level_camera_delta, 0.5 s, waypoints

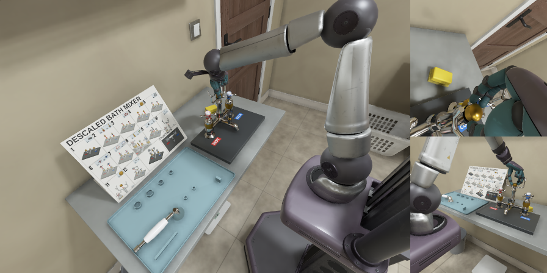R 18 473 742, 13 99 5, -3 -5 100, 24, tips 12 27 124, 25 65 125, 6 68 125, -10 41 57, -22 41 51. Base. Camera 1504, -6 71 71, 100 9 0

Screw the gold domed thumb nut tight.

R501502499500433500502t502499500i500503500m500499500r500499506l501498503 B500500500
